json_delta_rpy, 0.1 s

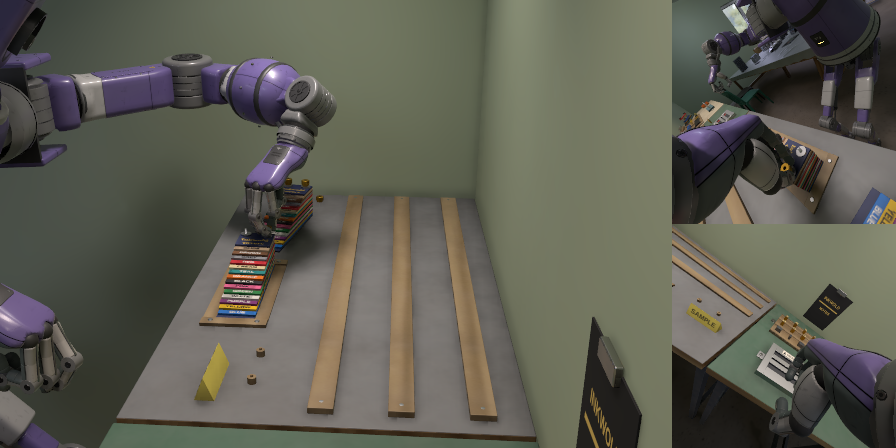R 349 -431 124, 0 -1 -100, 100 0 0, 16, tips 17 25 107, 17 69 108, 6 44 74, -10 40 66. L 492 166 81, 0 -2 -100, 52 86 -2, 6, tips 16 -35 124, 24 -56 125, 6 -57 125, -10 -43 55. Base. Camera 706 -1086 558, -7 93 -35, 100 8 0

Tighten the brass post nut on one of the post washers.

{"left": {"position": {"x": 0.3, "y": -0.4, "z": 0.0}, "rotation": {"roll": 0.0, "pitch": 0.0, "yaw": -11.8}, "grip": 0.00}}
